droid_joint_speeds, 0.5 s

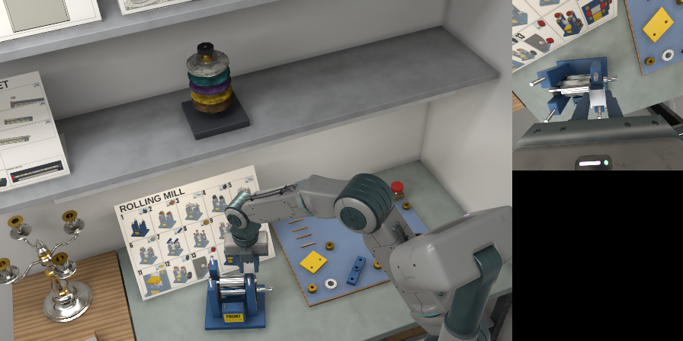R joints -35 33 3 93 -2 54 58, 493 333 175, 0 1 -100, -32 -95 -1, 29. Torso joints 579. Base. Camera -442 552 1417, 71 -20 -68, -33 -94 -6

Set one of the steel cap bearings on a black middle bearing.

[-0.01, 0.07, 0.00, 0.03, 0.00, -0.10, 0.00, 0.99, 0.000, 0.000, 0.000, 0.000]
